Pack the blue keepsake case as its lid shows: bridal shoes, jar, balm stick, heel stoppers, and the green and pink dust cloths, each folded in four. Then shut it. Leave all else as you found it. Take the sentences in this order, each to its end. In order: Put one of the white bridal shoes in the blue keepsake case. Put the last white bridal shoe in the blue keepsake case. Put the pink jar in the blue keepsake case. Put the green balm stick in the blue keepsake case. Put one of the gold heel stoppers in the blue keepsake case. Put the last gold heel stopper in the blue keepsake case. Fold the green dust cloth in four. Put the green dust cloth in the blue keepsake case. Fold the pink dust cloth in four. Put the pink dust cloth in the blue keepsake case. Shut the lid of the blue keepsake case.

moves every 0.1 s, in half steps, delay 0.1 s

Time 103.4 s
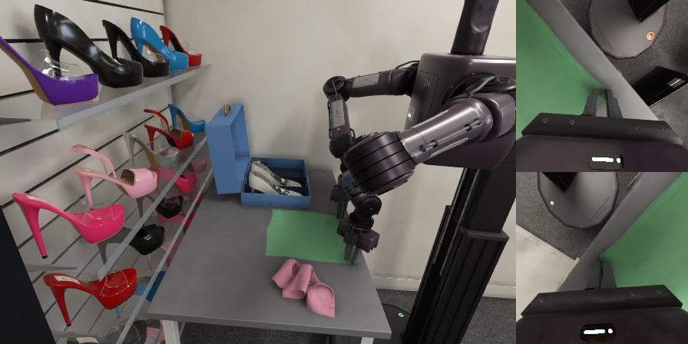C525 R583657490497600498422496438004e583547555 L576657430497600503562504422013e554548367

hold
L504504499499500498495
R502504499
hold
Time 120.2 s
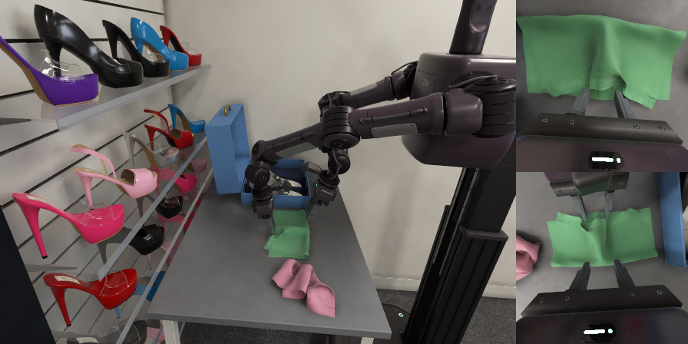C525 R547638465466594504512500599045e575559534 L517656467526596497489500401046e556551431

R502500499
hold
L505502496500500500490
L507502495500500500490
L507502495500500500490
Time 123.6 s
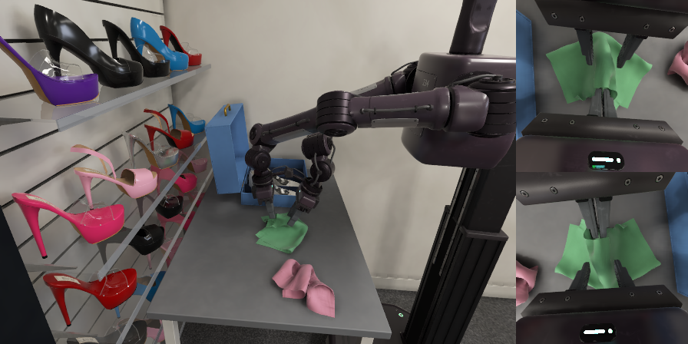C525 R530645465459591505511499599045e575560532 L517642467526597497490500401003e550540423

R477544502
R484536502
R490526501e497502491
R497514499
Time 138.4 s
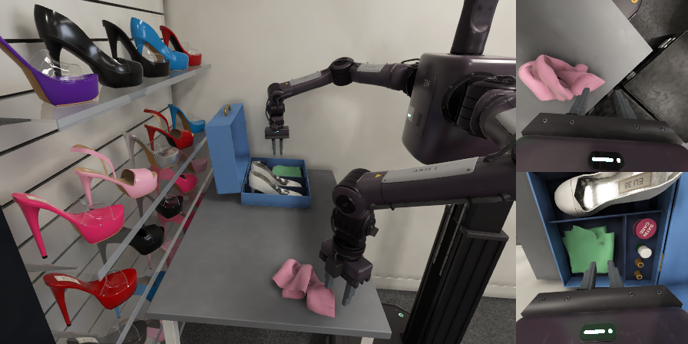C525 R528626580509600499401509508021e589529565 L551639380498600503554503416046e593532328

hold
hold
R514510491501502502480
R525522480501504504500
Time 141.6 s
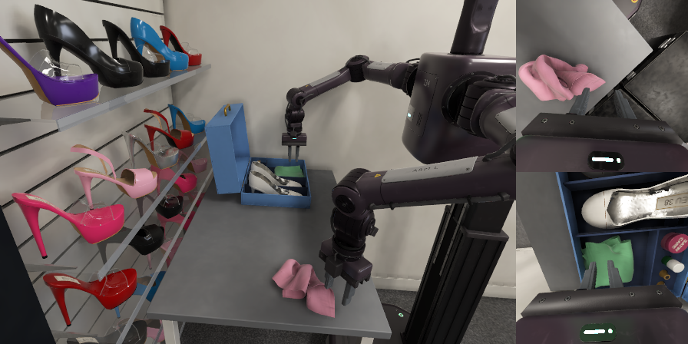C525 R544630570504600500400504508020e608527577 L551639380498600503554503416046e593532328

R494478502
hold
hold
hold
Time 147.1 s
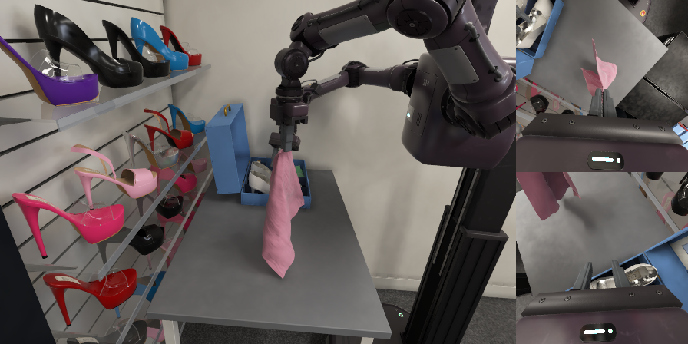C525 R521614505475582449410500544036e604534575 L520570437501600500543500410002e564485376

R480508439489504506500 L469536537
R480508439491504505500 L469532537
R480508439491504505500 L469528537
R478508440489504506500 L470524536
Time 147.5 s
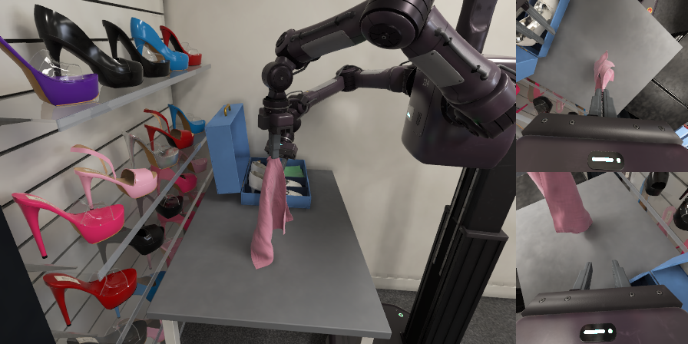C525 R516616492470578444411500547036e598537571 L513578446501600500543500410002e558489386

R478506440489502506500 L477520530
R479506442491502505500 L484514521
R485506452493502505500e474514475 L494506508
R490502465495502504500
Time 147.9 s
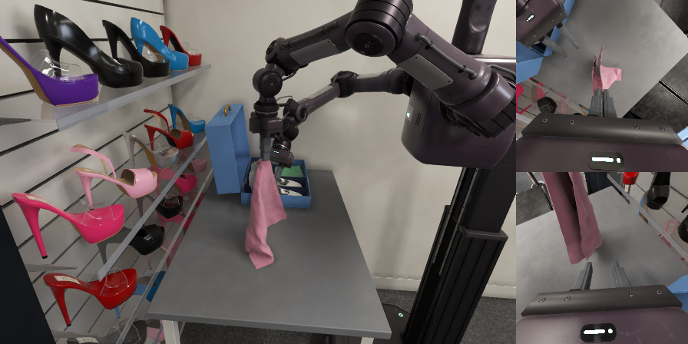C525 R511618480467572439412500548036e592542566 L507582452500600500543500410002e555492394

R496500482 L503498497
hold
hold
hold
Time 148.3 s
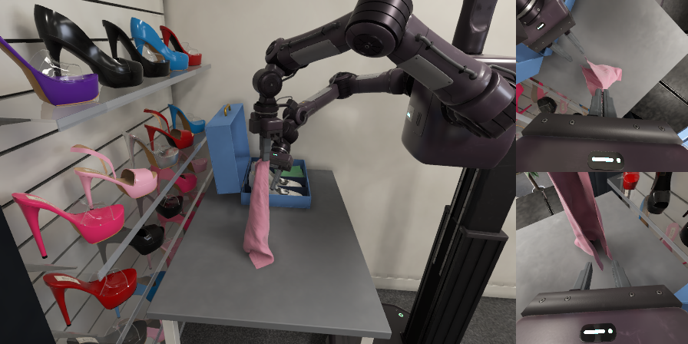C525 R510618476465571439413500549036e590543564 L508582452500600500543500410002e555493395

hold
hold
L502500495
hold
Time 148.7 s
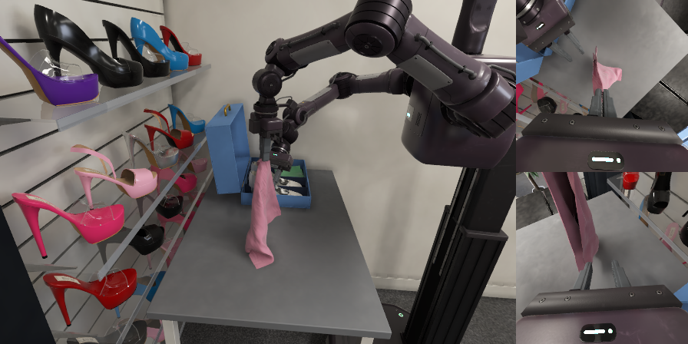C525 R510618476465571439413500549036e590543564 L507582452500600500543500410002e555493395

hold
hold
hold
hold
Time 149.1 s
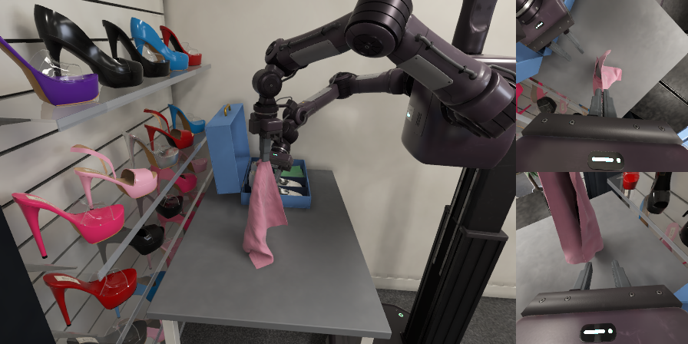C525 R510618476465571439413500549036e590543564 L507583451500600500543500410002e555493394

hold
hold
hold
hold
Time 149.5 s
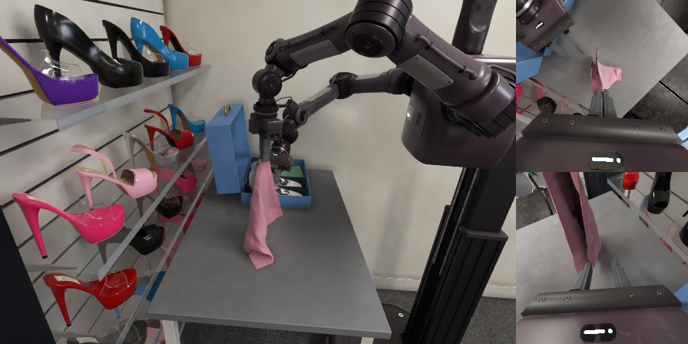C525 R510618476465571439413500549036e590543564 L507583451500600500543500410002e555493394

hold
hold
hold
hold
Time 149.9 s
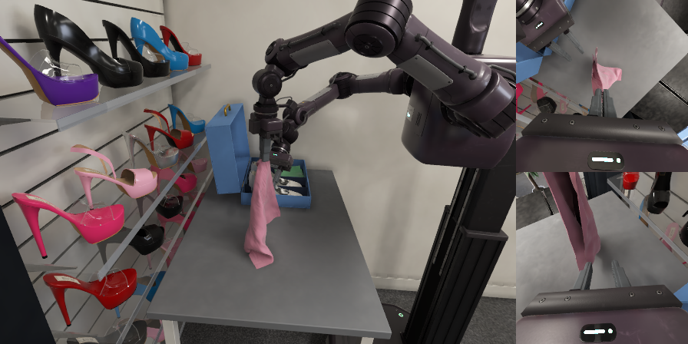C525 R510618476465571439413500549036e590543564 L507583451500600500543500410002e555493394

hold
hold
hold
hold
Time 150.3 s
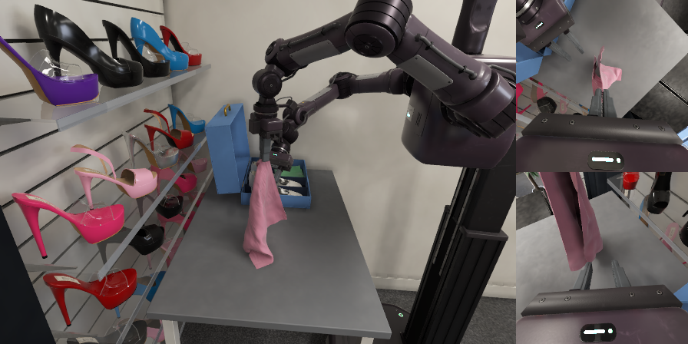C525 R510618476465571439413500549036e590543564 L507583451500600500543500410002e555493394

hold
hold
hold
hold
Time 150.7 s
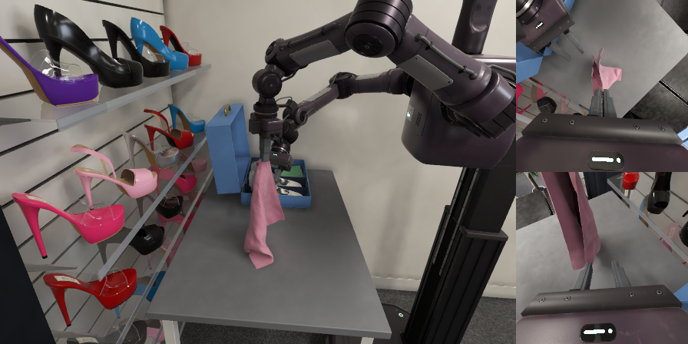C525 R510618476465571439413500549036e590543564 L507583451500600500543500410002e555493394

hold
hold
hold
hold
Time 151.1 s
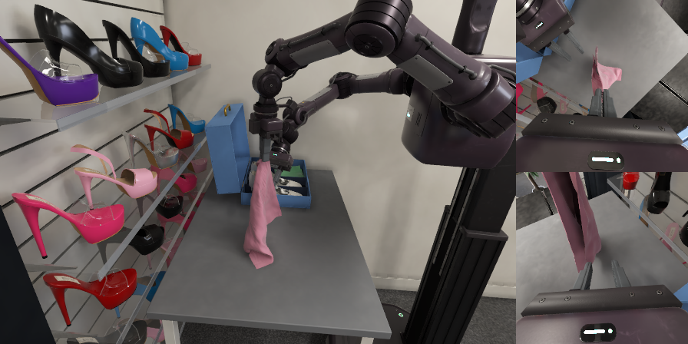C525 R510618476465571439413500549036e590543564 L507583451500600500543500410002e555493394

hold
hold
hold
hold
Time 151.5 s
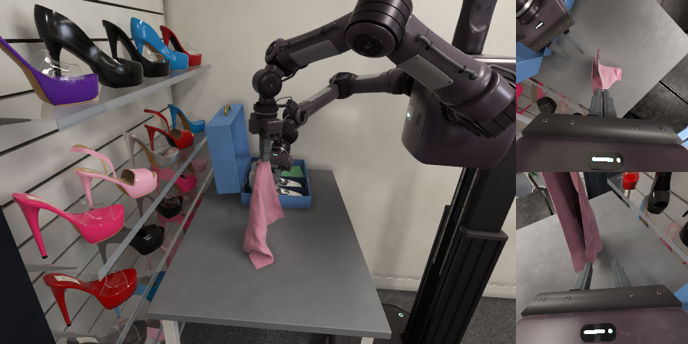C525 R510618476465571439413500549036e590543564 L507583451500600500543500410002e555493394

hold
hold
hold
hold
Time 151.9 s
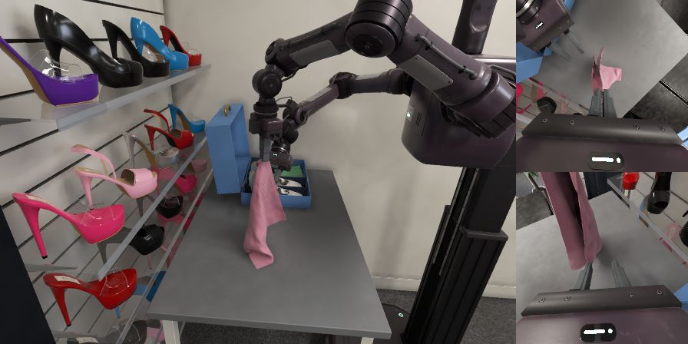C525 R510618476465571439413500549036e590543564 L507583451500600500543500410002e555493394

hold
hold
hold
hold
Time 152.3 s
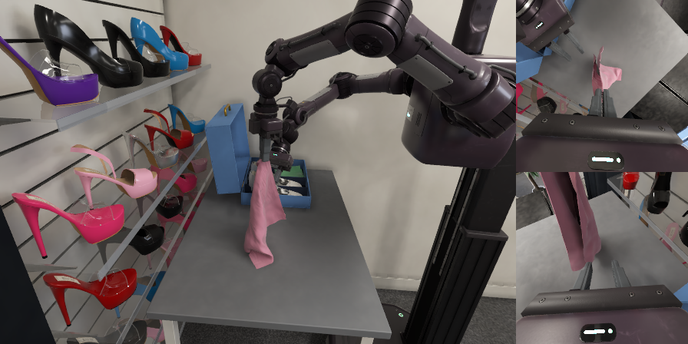C525 R510618476465571439413500549036e590543564 L507583451500600500543500410002e555493394

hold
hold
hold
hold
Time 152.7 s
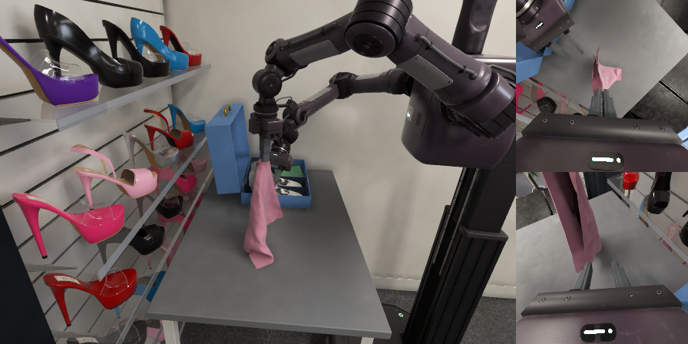C525 R510618476465571439413500549036e590543564 L507583451500600500543500410002e555493394

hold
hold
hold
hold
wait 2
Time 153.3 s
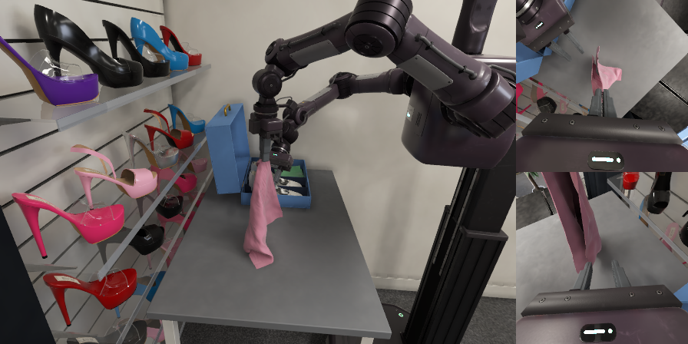C525 R510618476465571439413500549036e590543564 L507583451500600500543500410002e555493394

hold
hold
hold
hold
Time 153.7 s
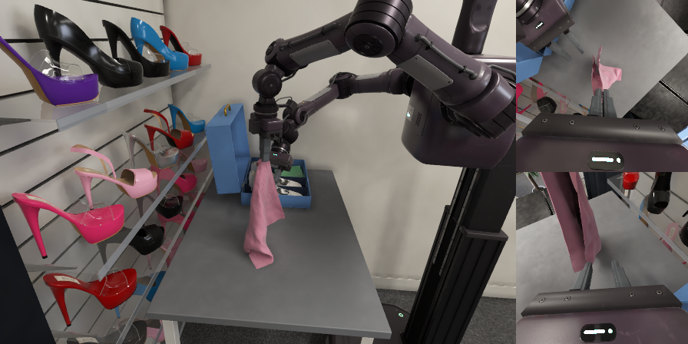C525 R510618476465571439413500549036e590543564 L507583451500600500543500410002e555493394

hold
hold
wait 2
R512514498500502500496
R521530494500506500500
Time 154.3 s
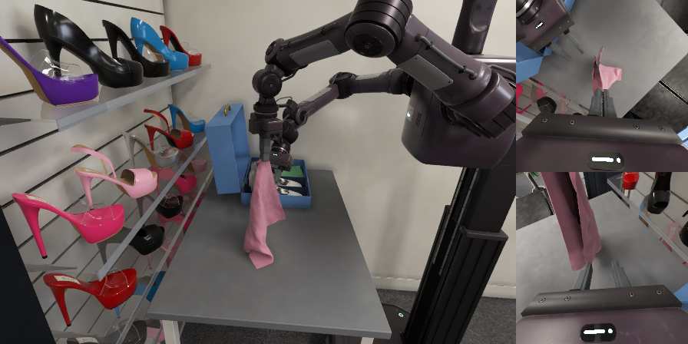C525 R510618476465571439413500549036e590543564 L507583451500600500543500410002e555493394

R531550493500508500500 L504498499
R540564492500510500500
R538566488500512500500
R528556484500510500500e500530489
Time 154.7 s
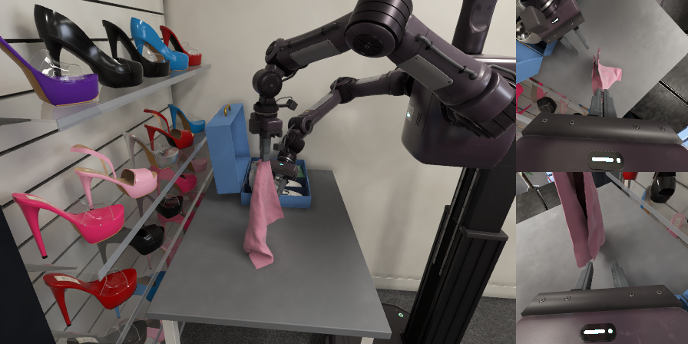C525 R516629475462571441416500554032e593549565 L507582451500600500543500410002e555493394

R508534474
R486514467500502500500
R476504462
R476500462
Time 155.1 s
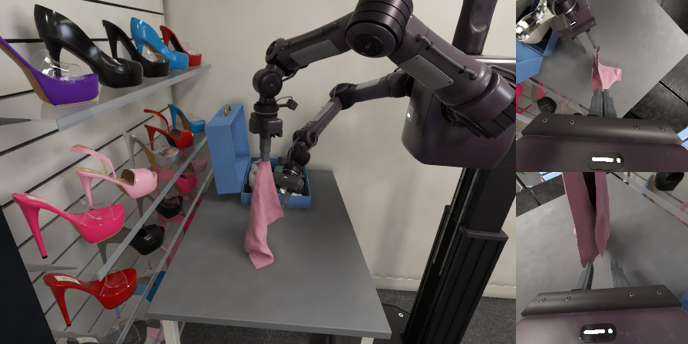C525 R518637470459571442418500558032e591554561 L508582451500600500543500410002e555493395

R480498469
R488500479
R496500489
hold
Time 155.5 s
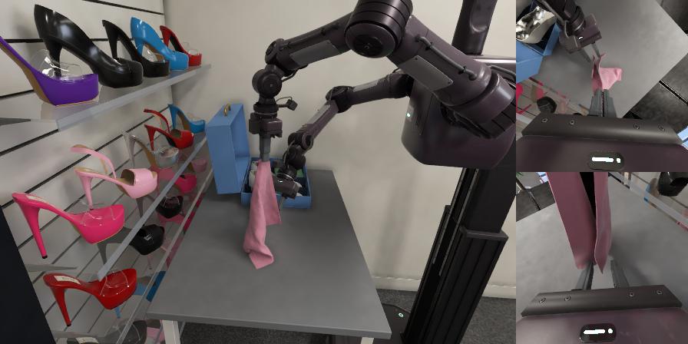C525 R513638464459571443418500558032e587556555 L507582451500600500543500410002e555493394

hold
R502498499500500500468
hold
hold
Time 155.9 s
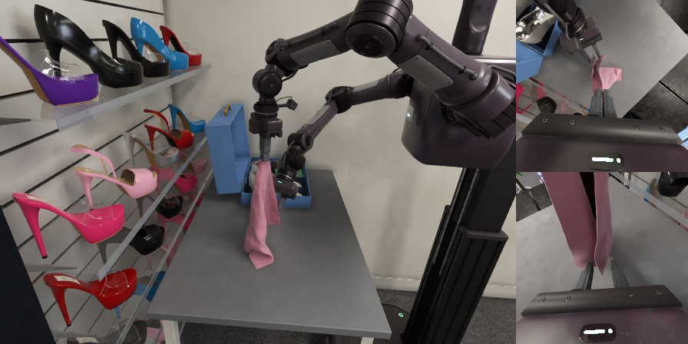C525 R513638463459571443418500558032e586556555 L507582451500600500543500410002e555493394

hold
hold
hold
hold
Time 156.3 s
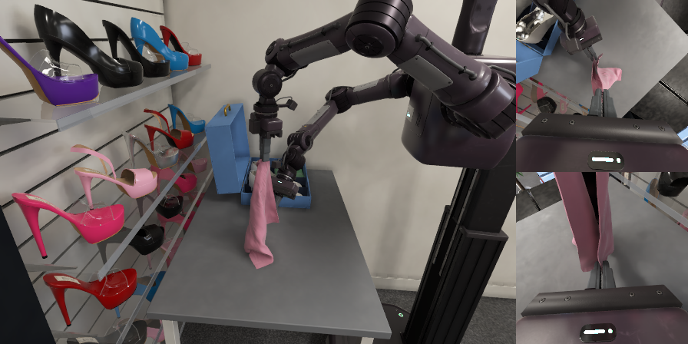C525 R513638463459571443418500558002e586556555 L507582451500600500543500410002e555493394

hold
hold
hold
hold
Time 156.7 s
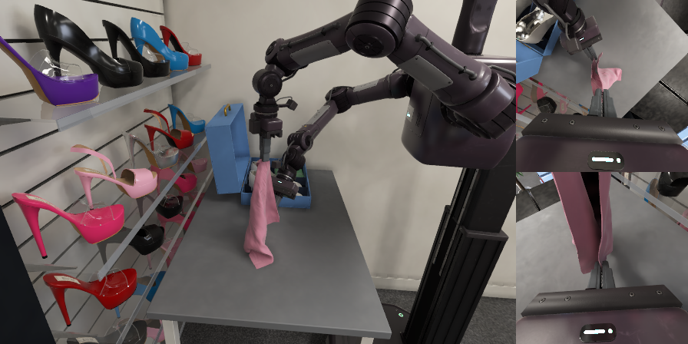C525 R513638463459571443418500558002e586556555 L507582451500600500543500410002e555493394

hold
hold
hold
R500492506504500499500 L502498493499508503500
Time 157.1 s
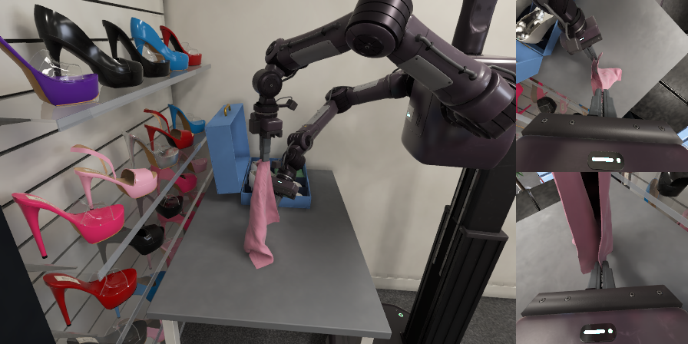C525 R513638463459571443418500558002e586556555 L507582451500600500543500410002e555493394

R498484513507498495500 L500496487499516503500
R495474521512496492500 L498492482499524504500
R493468528516496490500 L496492478500530506500
R492464531517496490500e475454490 L495490474498534507500
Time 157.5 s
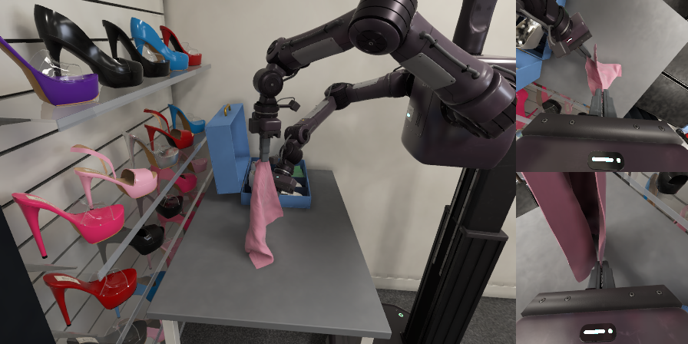C525 R511634467464576447417500556002e585553555 L507582449497600500530501405002e556492393

R494464530519496489500 L495492474498536507500
R491462529519496487500 L494494477500536506500
R491462529519496487500 L496496476500534506500e501506478
R491460529517496490500 L496496478500534506500e500508477
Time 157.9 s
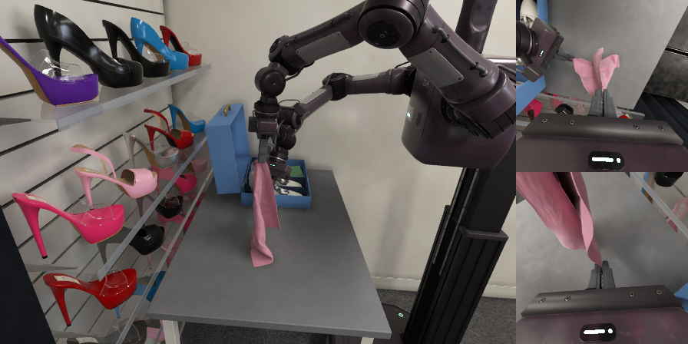C525 R509626474472586457416500554002e581543554 L505580443493600500504501400002e558489388

R491458529517496490500 L496500478500534506500e499510475
R493454528517496490500 L496502478500534506500e497514473
R493452528519496489500 L496504478500536506500e499514473
R492452526519496489500 L495504480502536506500e499516473
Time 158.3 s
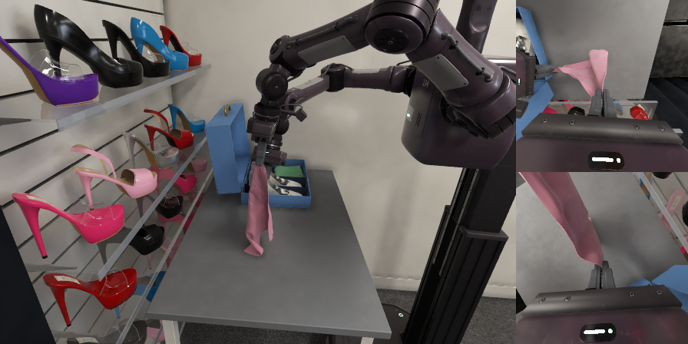C525 R507617480480593468414500551002e577534550 L503581439488599503477500403002e558491381

R492452524517496490500 L496506482502534506500e498520471
R491450522517496490500 L496506484502534506500
R490450520519494489500 L497506486502536506500
R492450520520494491500e478452440 L496506489505536507500e500516477
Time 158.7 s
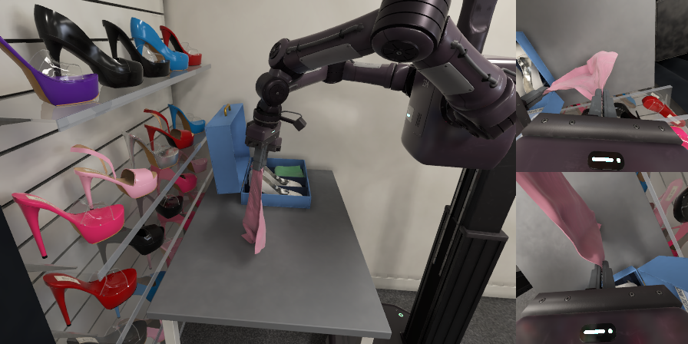C525 R504606485489597480413500549002e573525542 L502582435486599508452500412002e559493374

R493452517520496491500e483446434 L497506491505534507500e497524473
R493450515518496491500e485450427 L497506492504534505500
R492450513517496490500e487456416 L498506494504534505500
R493450515517496490500e490462408 L497506497506536504500
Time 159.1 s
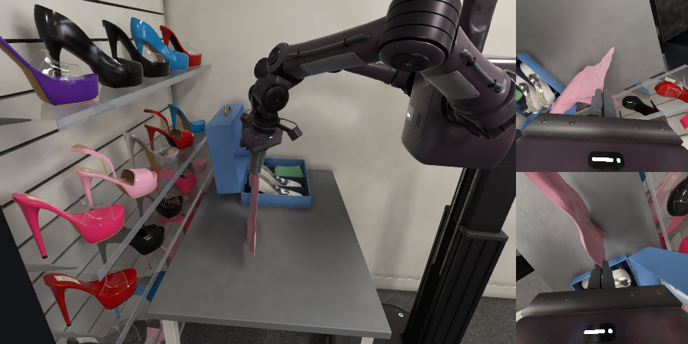C525 R502596489497600494411500545002e569514530 L501584433485598515431500428002e560497368

R494452513518496491500e494472405 L497504499504534505500e497516491
R495462510517496494500e498486416 L499504498503526503500
R498472507511498496500e498496435 L500502500503518501500e494516496
R502484506 L502500499501510502500
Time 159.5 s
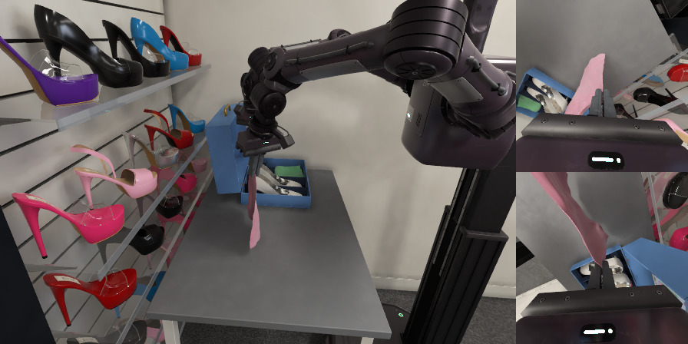C525 R500587491503600507410500543002e568506512 L499585432486597522416500445002e561499365

hold
hold
hold
hold
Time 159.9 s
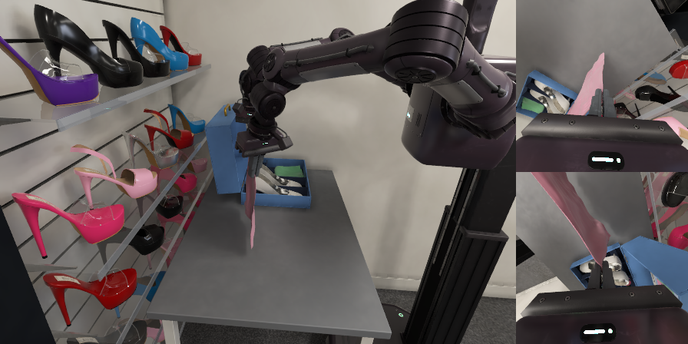C525 R499585491504600508410500543002e569506509 L499585432486597522415500447002e561500364

L503498501
R507500502
R510500503
hold
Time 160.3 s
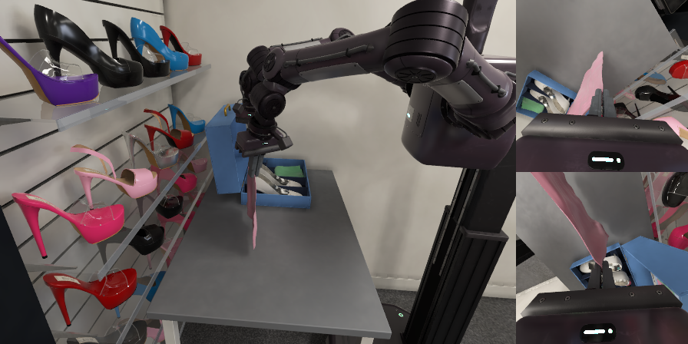C525 R500586491504600508410500543002e569506509 L499585432486597522415500447002e561500364

hold
hold
hold
hold
